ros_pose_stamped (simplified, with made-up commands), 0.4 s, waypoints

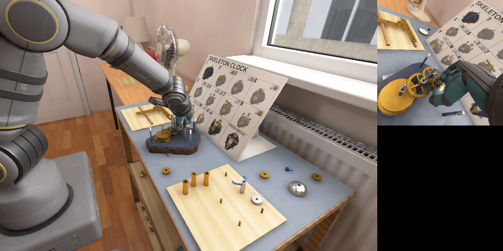R 496 113 62, -8 14 -99, 86 50 0, 15, tips 14 19 91, 14 57 92, 5 37 57. Base. Camera 220 -437 428, 42 76 -50, 88 -48 1
pose: {position: {x: 0.4961, y: 0.1133, z: 0.0620}, orientation: {x: -0.497, y: -0.864, z: -0.039, w: 0.070}}
gripper: {position: 0.0153}
thumb: {thumb_x: 0.0140, thumb_y: 0.0192, thumb_z: 0.0908}
index: {index_x: 0.0142, index_y: 0.0573, index_z: 0.0916}
middle: {middle_x: 0.0051, middle_y: 0.0368, middle_z: 0.0572}
base: {forward: 0.0000, left: 0.0000, turn_left: 0.000}

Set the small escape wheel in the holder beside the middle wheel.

pose: {position: {x: 0.4962, y: 0.1128, z: 0.0584}, orientation: {x: -0.497, y: -0.864, z: -0.039, w: 0.070}}
gripper: {position: 0.0127}
thumb: {thumb_x: 0.0137, thumb_y: 0.0205, thumb_z: 0.0895}
index: {index_x: 0.0142, index_y: 0.0554, index_z: 0.0906}
middle: {middle_x: 0.0051, middle_y: 0.0368, middle_z: 0.0571}
